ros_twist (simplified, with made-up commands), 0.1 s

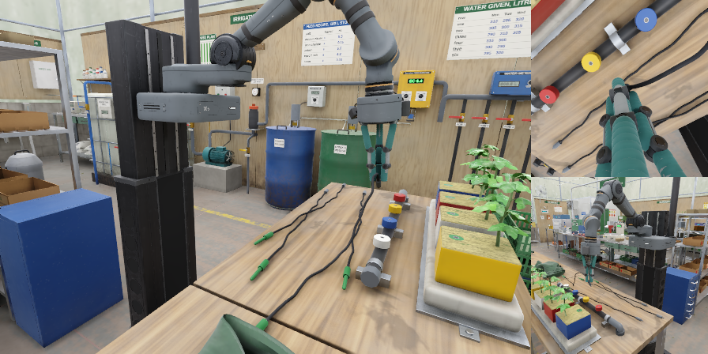R 635 77 144, 11 5 -99, 8 -100 -4, 14. Base. Camera 724 -691 320, -46 85 -25, 87 49 2

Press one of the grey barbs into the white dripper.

twist: {linear: {x: -0.010, y: -0.199, z: 0.011}, angular: {x: -0.64, y: -0.07, z: 0.16}}
gripper: {position: 0.000}
cmd_vel: {linear: {x: 0.000, y: 0.000}, angular: {z: 0.00}}
